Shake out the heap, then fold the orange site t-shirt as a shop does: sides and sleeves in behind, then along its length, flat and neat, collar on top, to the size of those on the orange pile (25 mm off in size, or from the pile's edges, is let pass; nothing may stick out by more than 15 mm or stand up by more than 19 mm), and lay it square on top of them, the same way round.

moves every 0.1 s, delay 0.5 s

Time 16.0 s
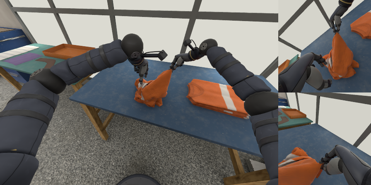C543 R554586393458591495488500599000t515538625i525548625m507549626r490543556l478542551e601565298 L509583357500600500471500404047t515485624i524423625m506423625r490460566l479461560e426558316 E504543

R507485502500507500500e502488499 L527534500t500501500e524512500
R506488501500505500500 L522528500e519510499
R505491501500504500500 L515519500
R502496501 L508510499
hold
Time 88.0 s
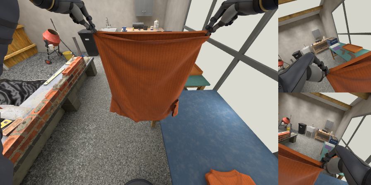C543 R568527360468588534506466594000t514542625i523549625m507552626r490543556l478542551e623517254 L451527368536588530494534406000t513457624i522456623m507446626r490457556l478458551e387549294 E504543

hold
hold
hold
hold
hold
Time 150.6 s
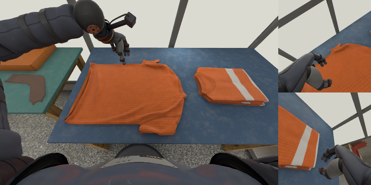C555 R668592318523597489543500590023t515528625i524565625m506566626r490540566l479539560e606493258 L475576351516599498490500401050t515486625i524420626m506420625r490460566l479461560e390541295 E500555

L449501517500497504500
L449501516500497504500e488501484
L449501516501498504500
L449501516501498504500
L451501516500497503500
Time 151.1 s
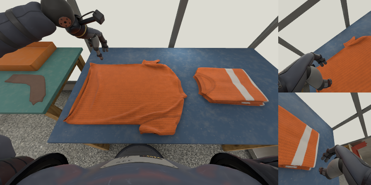C555 R668592318523597489543500590023t515528625i524565625m506566626r490540566l479539560e607493258 L449576359509600499494500400050t515486625i524420626m506420625r490460566l479461560e380544284 E500555

L460502513500498503500
L471501509501499503500
L485500504
hold
hold
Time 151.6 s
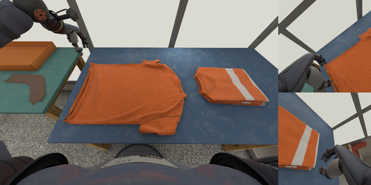C555 R668592318523597489543500590023t515528625i524565625m506566626r490540566l479539560e606493258 L421576368503600500498500400050t515486625i524420626m506420625r490460566l479461560e375545278 E500555

hold
hold
hold
hold
L502500500
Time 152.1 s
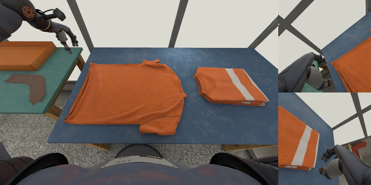C555 R668592318523597489543500590023t515528625i524565625m506566626r490540566l479539560e606493258 L411577371500600500500500400050t515486625i524420626m506420625r490460566l479461560e374546276 E500555

hold
hold
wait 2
R501500501502500500500
R502499502504500500500
R504499503506500501500 L500499500
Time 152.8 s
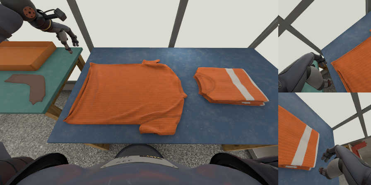C555 R668592318523597489543500590023t515528625i524565625m506566626r490540566l478539560e606493258 L411577371500600500500500400050t515486625i524420626m506420625r490460566l479461560e374546277 E500555

R505499504509501501500
R506499505511501501500
R507500507513501501500
R508500509515502500500
R508500510517504500500e525522471
R507501512517505501500e528529469
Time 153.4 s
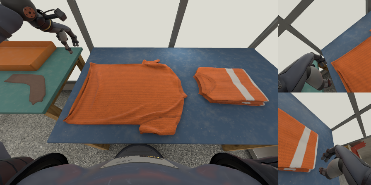C555 R669591320523597496543494590023t515528625i524565625m506566626r490540566l479539560e611494253 L411577371500600500500500400050t515486625i524420626m506420625r490460566l479461560e374546277 E500555

R505503513517506502500e528535471
R503505516516507502500e526540475
R498507520515507502500e524546480
R493508524514508503500e522550486
R486508527512508505500e519552493
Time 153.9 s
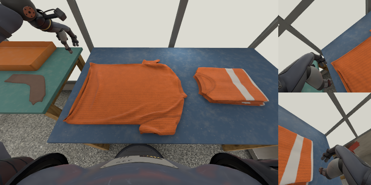C555 R673591326522595521548471583023t515528625i524565625m506566626r490540566l479539560e623505239 L411577371500600500500500400050t515486625i524420626m506420625r490460566l479461560e374546277 E500555

R480508530508507506500e516555501
R476510533503505506500e512555510
R472511534498504505500e509555521
R464511535493501505500
R453507537490497505500
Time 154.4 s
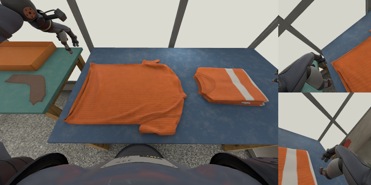C555 R672594337522587544560453565023t515528625i524565625m506566626r490540566l479539560e635530230 L411577371500600500500500400050t515486625i524420626m506420625r490460566l479461560e374546277 E500555

R444504535488492506500e494537542
R435496534487487505500e490528545
R430488530486483504500e487520546
R428482525487480503500e484514547
R429477519488478501500e483506544
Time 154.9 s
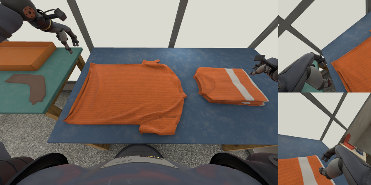C555 R655600355515590541569461561023t515528625i524565625m506566626r490540566l479539560e638558242 L411577371500600500500500400050t515486625i524420626m506420625r490460566l479461560e374546277 E500555

R432474513489476500500
R438472508491477499500
R445473504493478498500
R453475501494480498500
R463479498495483498500
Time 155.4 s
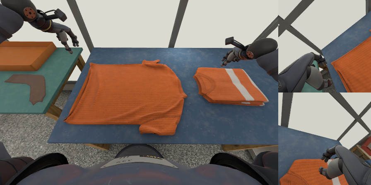C555 R618595370499598519550484585023t515528625i524565625m506566626r490540566l479540560e631568267 L411577371500600500500500400050t515486625i524420626m506420625r490460566l479461560e374546276 E500555

R472483497497487498500
R481488497498491498500
R490493499499495499500
R496498500
hold
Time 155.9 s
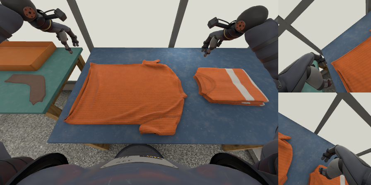C555 R586580372498600502509498600023t515528625i524565625m506566626r490540566l479539560e622565283 L411577371500600500500500400050t515486625i524420626m506420625r490460566l479461560e374546277 E500555

hold
hold
hold
hold
R501500499
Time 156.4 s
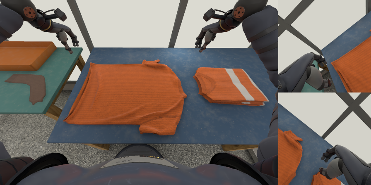C555 R581577371500600500500500600023t515528625i524565625m506566626r490540566l479540560e620564286 L411577371500600500500500400050t515486625i524420626m506420625r490460566l479461560e374546277 E500555

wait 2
R499501501i500501501m500501500 L500501501t500497500i500501500
R494504506t500495500i500505501m500505500 L500504505t500493500i500505500m500505500
R488509512i500505500 L500508509
R481514519 L499514515i500505500m500505500
R475518525 L499519520t500499500i500501500m501500500
R473519528 L499520522t500493498i500504499m500503499r500500499l500500499
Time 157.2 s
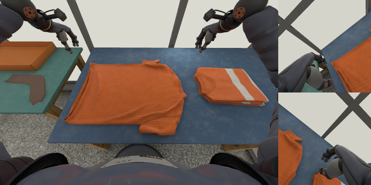C555 R581577372500600500500500600023t515528625i524566626m506566626r490540566l479539560e620564286 L411577371500600500500500400049t515484625i524421626m506420625r490460566l479461560e374546277 E500555

R473520527 L499520521500499500500t500499500i500502500m500502500r501500500l501500500e510504514
R473519526 L499519521t500495499i500504500m500503500r500500499l500500499e511502514
R473519526 L500519521t500503501i500500501m500501501r500500501l500500501
R473520527e472503518 L499520521i500499500
R473521527e472499517 L499521520i500499500
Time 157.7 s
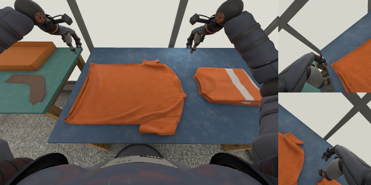C555 R569586383500600500500500600032t515523625i524570625m506571626r490540566l479540560e611567295 L411586380500600500500500400035t515476624i524427625m506426625r490460566l479461559e378548282 E500555

R474521526e469501517 L499522519500500500500
R475522525 L499522519r500500499
R476526524 L500525518
R477529522 L500528517
R479532519 L500531514
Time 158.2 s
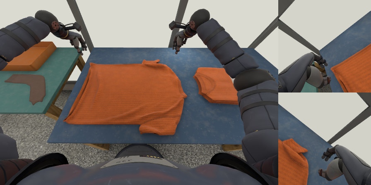C555 R556596396500600500500500600032t515523625i524571625m506571626r490540566l479540560e595569305 L410596391500600500500500400035t515478625i524428626m506428626r490460567l479461560e384551290 E500555

R483533516 L500532511
R487528512 L500528507
R491520509 L500520505
R496510504 L500510502
hold
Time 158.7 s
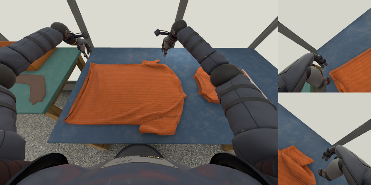C555 R542612410500600500500500600032t515523625i524571625m506571626r490540566l479540560e577571312 L410612401500600499500499400035t515478625i524428625m506428626r490460566l478461560e393558298 E500555

hold
R500499500
hold
hold
hold
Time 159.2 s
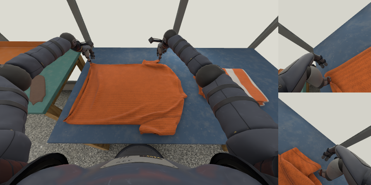C555 R539620413500600500500500600032t515523625i524571625m506571626r490540566l479540560e568573314 L410620403500600500500500400035t515478625i524428625m506428626r490460566l478461560e396563300 E500555

hold
R500503500 L500503500
R499507500 L500507500
R498512499 L501512499
R498514499 L501514499
R498516499 L501516499
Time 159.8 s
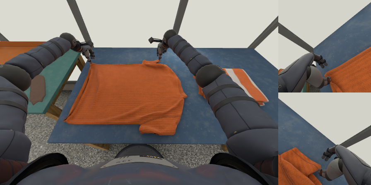C555 R538620413500600500500500600032t515523625i524571625m506571626r490540566l479540560e568573314 L410620403500600500500500400035t515478625i524428625m506428626r490460566l478461560e396563300 E500555

R497515500 L501515499
R498512500 L501512499
R499508500 L500509499
R500505499
hold
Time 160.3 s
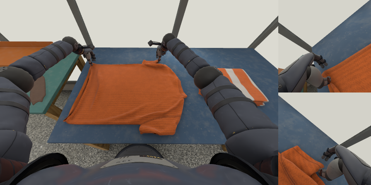C555 R538626413500600500500500600032t515523625i524571625m506571626r490540566l479540560e566576313 L410626402500600500500500400035t515478625i524428625m506428626r490460566l478461560e397566300 E500555

R500503500499500500500 Lt500501500
Rt500499500
L500504500t500502500
hold
hold
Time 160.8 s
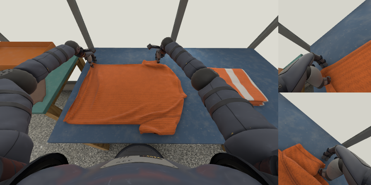C555 R537629413500600500500500600032t515524624i524571625m506571626r490540566l479540560e565577313 L410629402500600500500500400035t515478624i524428625m506428626r490460566l478461560e397568300 E500555

Rt500499500
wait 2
Rt500504500i500495500m500495500 Lt500496500i500505500m500506500
hold
Rm500495500 Li500506500m500506500
Rt500504500i500495500m500495500 Lt500496500i500506500m500506500
R500503501t500504500i500495500m500495500 Lt500496500i500506500m500506500
Rt500505500i500495500m500495500 Lt500495500i500506500m500506500
Rt500505500i500495500m500495500 Lt501495500i500506500m500506500
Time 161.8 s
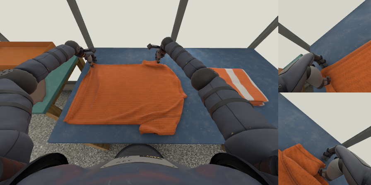C555 R537629413500600500500500600027t515525624i524567625m506567625r490540566l479540560e564577313 L411629402500600500500500400030t515477624i524431626m506432626r490460566l478461560e397568300 E500555

Rt500506500i500495500m500495500 Lt501495500i500506500m500506500
Rt500506500i500495500m500495500 Lt501494500i500506500m500506500
Rt500507500i500495500m500495500 Lt500494500i500506500m500506500
Rt500508499i500495500m500495500 Lt500493500i500506500m500506500
Rt500508499i500494500m500495500 Lt500492499i500507499m500506499
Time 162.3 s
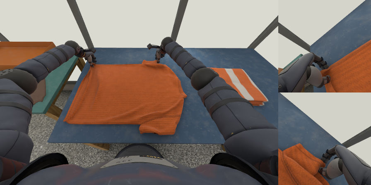C555 R537629413500600500500500600017t515528625i524560625m506560625r490540566l479539560e564577314 L411629402500600500500500400019t514474625i524440626m506440626r490460566l478461560e397568301 E500555

Rt500508499i500494499m500494499 Lt501492499i500507498m500506499
Rt500507499i500493498m500494499 Lt501488497i498506498m499505498l500500499
Lt503476492i496510496m499510494r500500497l501500497
Rt501514496i498494498m499494497r500500499l500500499 Lt505465484i494515493m498515490
Rt503527489i495489495m499489493r500500497l500500498 L500504501t505464483i495517492m498516490r500500497
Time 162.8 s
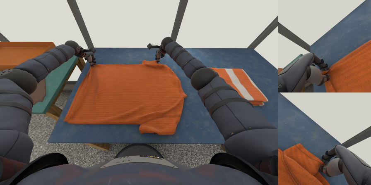C555 R537629413500600500500500600004t515534625i524553626m506553626r490540566l479540560e564577314 L411629402500600500500500400005t514469625i524448626m506449626r490460566l478461560e397568301 E500555

Rt505538481i493483492m498483489l501500497 Lt505464483i495516492r500500497l501500497
Rr500500497 Lt505464483m497517490
Rr500500497l501501498 Lr500500497
Rl501500498 Lr500500497l500500498
Rr500500497l500500498 Lt505464483l500500498
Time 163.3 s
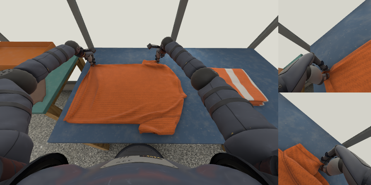C555 R537629413500600500500500600000t514535625i524550625m507550626r490540565l478540559e564577314 L411629402500600500500500400000t514466625i524453625m507451626r490460563l479461557e397568301 E500555

Rl500500498 Lr500499497l500499498
Rr500501497l500500498
R500502501500500500500l500501498 Ll500499499e500497501
R500500503502500500500r500501498l500501498 L500502500r499499499l500499499
R499497506503500500500l500501498 L500500500
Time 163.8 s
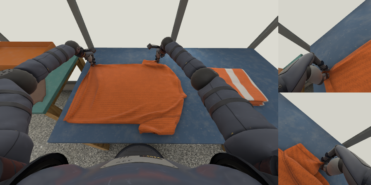C555 R537629413500600500500500600000t514537625i525549625m506550625r490540560l479540555e564577314 L411629402500600500500500400000t514466625i523452625m507451626r490460559l479461553e397568300 E500555

R498492509505500500500r499501499 L499497500r500499499l500499499
R496488511507501500500l500501499 L499494500r500498499l500499499
R496488511508501500500r500501499 L499493500
R495489511509500500500r500501499 L499493500
R495490512510500500500 L499494500
R495492511510500500500r500501499 L499494499
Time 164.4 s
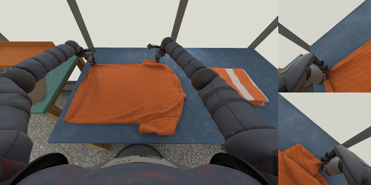C555 R537628414500600503500497600000t514538625i525549625m506550625r490541557l478541552e564576313 L411629402500600500500500400000t514466625i523452625m507451626r490459557l478459552e397566300 E500555

R495494509508500500500 L499496499
R497496506505500500500 L499497500
R498498503503500500500
R500499501
hold
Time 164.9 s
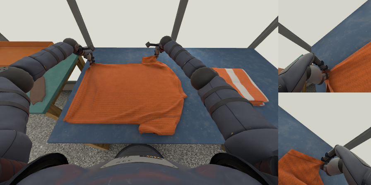C555 R534622421500598519500481598000t514538625i525549625m506550625r490542556l478542551e564576313 L410625402500600500500500400000t514466625i523452625m507451626r490457556l478458551e396565300 E500555

hold
hold
hold
hold
hold
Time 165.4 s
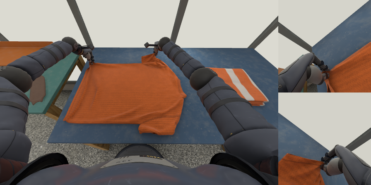C555 R533621424500597526500474597000t514538624i525549625m506550625r490543556l478542551e563577313 L410624402500600500500500400000t514466625i523452625m507451626r490457556l478458551e396564299 E500555

hold
R500494497 L500497497501500500500
R500486494e514497499 L500493495502500500500
R500477490501500500500e522495498 L500489493503500500500
R500471487502500500500 L500487491503501500500
R500469485 L500486490503501500500
R499470484501500500500 L499486490503500500500
R499473481501500500500 L499488489503500499500
R500475477502500500500 L500489488503500499500
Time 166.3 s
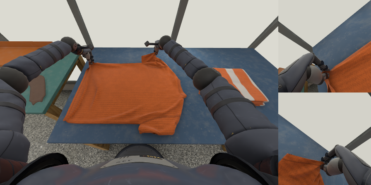C555 R533615421500596527500473596000t514538624i525549625m506550625r490543556l478542551e569576313 L410622400500600502500502400000t514466625i523452625m507451626r490457556l478458551e392563297 E500555

R500477475 L500489488504500500500
R500479474501499500500 L500489487504500500500
R500482472502499500500 L500491486503500500500
R499485470e521498491 L499493485503500500500
R499486469501500500500 L499493485504500500500
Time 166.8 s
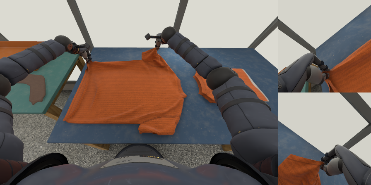C555 R533600412500595530500470595000t514538624i525549625m506550625r490543556l478542551e581574310 L410615395500600508500508400000t514466625i523452625m507451626r490457556l478458551e384560290 E500555

R500487468501500500500 L500494484504500500500
R500491467501500500500 L500496483503500500500
R500495467501500500500 L500497484503500500500
R499497467501500500500 L500498484503500500500
R499498467501500500500e514501491 L499500483503500500500e491497483
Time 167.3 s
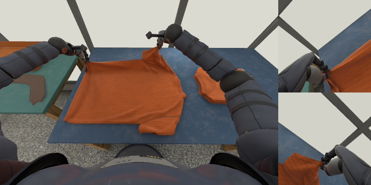C555 R532590396500594533500467594000t514538624i525549625m506550625r490543556l478542551e592574306 L410610387500599516500516401000t514466625i523452625m507451626r490457556l478458551e377559282 E500555

R500501466501500500500 L499501483503500500500
R500504466502500500500 L500501484504500500500
R500506467 L500503484503501500500
R499508468501500500500 L499504484503500500500
R500510469501500500500 L499506484503500500500
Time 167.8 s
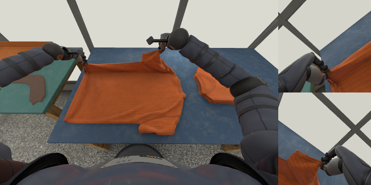C555 R532587378500593536500464593000t514538624i525549625m506550625r490543556l478542551e600576301 L409609379500598522500522402000t514466625i523452625m507451626r490457556l478458551e372559273 E500555

R500513469501500500500e510506489 L500507484504500499500
R500516470502500500500 L501507485504500499500
R500518471 L500508486503500500500
R500520472501500500500 L500510487503500500500
R500522474501500500500 L500511487504500500500
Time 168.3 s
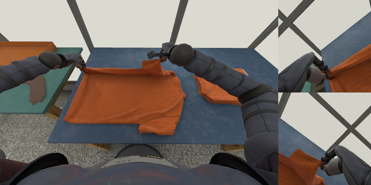C555 R532591359500592540500460592000t514538624i525549625m506550625r490543556l478542551e607580295 L409611369500596529500529404000t514466625i523452625m507451626r490457556l478458551e368560264 E500555

R500524476502500500500 L500511488504500500500
R500526478502500499500 L500512489504500500500
R500528481502500499500e504512488 L500514490505500500500
R500529484502500500500e504512487 L500515491505500500500
R500531486502500500500e503514485 L500514493505500500500m497518489
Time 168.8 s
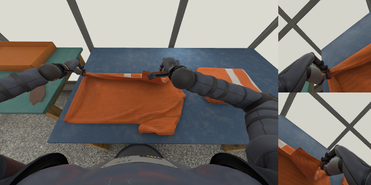C555 R532601345499591542500458591000t514538624i525549625m506550625r490543556l478542551e611586288 L409616363500594535500535406000t514466625i523452625m507451626r490457556l478458551e365561257 E500555

R500531487503500500500e502514485 L500512494506500500500
R500526491503500500500 L500509495506500500500
R500518494502500500500 L500505496505500500500
R500510497501500500500 L500502498503500500500
hold
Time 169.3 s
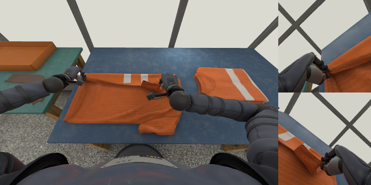C555 R532617335500588547500453588000t514538624i525549625m506550625r490543556l478542551e613593280 L409623358500590544500544410000t514466625i523452625m507451626r490457556l478458551e364564253 E500555

hold
hold
hold
hold
hold
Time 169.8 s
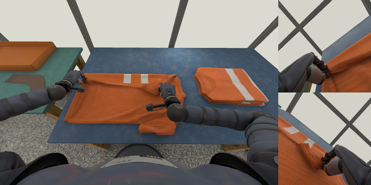C555 R533624333500587549500451587000t514538624i525549625m506550625r490543556l478542551e613597276 L409625357500587550500550413000t514466625i523452625m506451626r490457556l478458551e364565252 E500555

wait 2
R500500501 L500500501
R500500503 L500500503 B498500500
R500500504 L500500504 B496500500
R499499504501500500500 L500499505 B495500500
R499499506 L500499506 B494500500
R500500508 L500500508 B492500500
R500500509 L500500509 B491500500
R500500510 L500499510 B490500500
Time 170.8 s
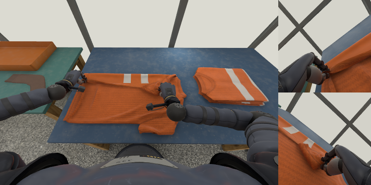C555 R533624334500587549500451587000t514538624i525549625m506550625r490543556l478542551e613597276 L409625358500587550500550413000t514466625i523452625m506451626r490457556l478458551e364566252 E500555

R500500511 L500499511 B488500500
R500500512 L500500512 B487500500
R501499513e499495506 L500500513 B487500500
R500499514 L501500514 B486500500
R500500515 L500500515 B485500500
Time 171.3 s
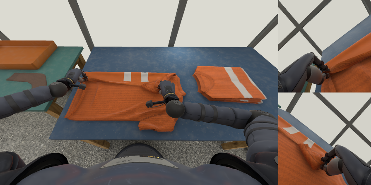C555 R532624338500587550500450587000t514538624i525549625m506550625r490543556l478542551e612597278 L409625362500587550500550413000t514466625i523452625m506451626r490457556l478458551e365567255 E500555

R500500515 L500499515e505500513 B484500500
R500500515 L500499516 B484500500
R500500516 L500500516 B484500500
R500500517 L500501516 B484500500
R500500517 L500500517501500500500 B483500500
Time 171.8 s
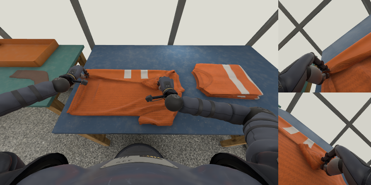C555 R532624346500587550500450587000t514538624i525549625m506550625r490543556l478542551e611595280 L409625370500587550500550413000t514466625i523452625m506451626r490457556l478458551e367569260 E500555

R500500516 L500499517 B483500500
R500499516 L500499516 B483500501
R500499516e497495507 L500500516 B484500501
R500500516 L500501516 B484500500
R500500515 L500500515 B485500500
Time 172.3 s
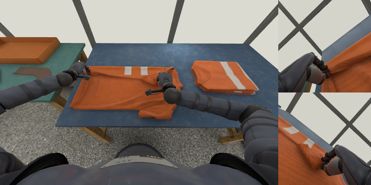C555 R532624354500587550500450587000t514538624i525549625m506550625r490543556l478542551e610594283 L409625379500587550500550413000t514466625i523452625m506451626r490457556l478458551e370570267 E500555

R501500514 L500499514 B485500500
R500500513 L500499513 B486500500
R500500513 L499500513 B487500500
R500500512 L500500512 B488500500
R500500511 L500500511 B489500500
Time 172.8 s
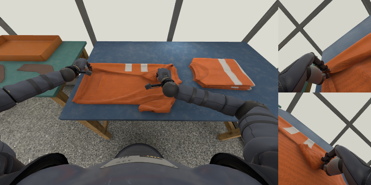C555 R532624364500587550500450587000t514538624i525549625m506550625r490543556l478542551e607593287 L409625388500586550500550414000t514466625i523452625m506451626r490457556l478458551e374571275 E500555

R500499510 L501500509 B490500500
R500499508 L500500508 B491500500
R500500507 L500500507 B493500500
R500500506 L500500506 B494500500
R500500505 L500500505 B496500500
